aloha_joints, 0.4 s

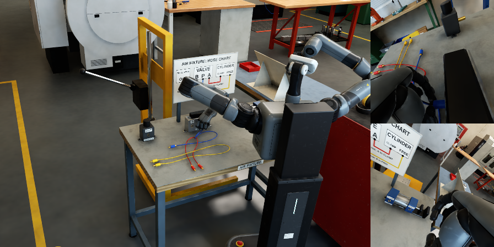R joints 112 96 -65 118 -74 88 -131, 404 -153 362, -2 4 -100, 100 7 -1, 12, tips 17 26 107, 26 67 109, 6 44 75, -13 40 67. L joints 96 79 -109 105 -89 95 -3, 450 325 33, 19 4 -98, 67 -74 10, 0, tips 16 -35 107, 24 -53 109, 6 -45 64, -14 -43 56. Torso joints 597. Base. Camera -1375 719 1070, 87 -14 -48, -14 -99 3
[1.682, 1.375, -1.906, 1.838, -1.559, 1.662, -0.061, 0.00, 0.016, -0.035, 0.107, 0.024, -0.053, 0.109, 0.006, -0.045, 0.064, -0.014, -0.043, 0.056, 1.951, 1.676, -1.130, 2.067, -1.298, 1.538, -2.287, 0.13, 0.017, 0.026, 0.107, 0.026, 0.067, 0.109, 0.006, 0.044, 0.075, -0.013, 0.040, 0.067, 0.597, 0.000, 0.000, 0.000]

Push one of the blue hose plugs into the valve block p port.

[1.680, 1.364, -1.903, 1.813, -1.560, 1.661, -0.075, 0.00, 0.018, -0.043, 0.103, 0.024, -0.045, 0.104, 0.006, -0.045, 0.064, -0.013, -0.043, 0.057, 1.949, 1.672, -1.132, 2.063, -1.301, 1.537, -2.289, 0.13, 0.017, 0.026, 0.107, 0.026, 0.067, 0.109, 0.006, 0.044, 0.074, -0.013, 0.040, 0.067, 0.597, 0.000, 0.000, 0.000]
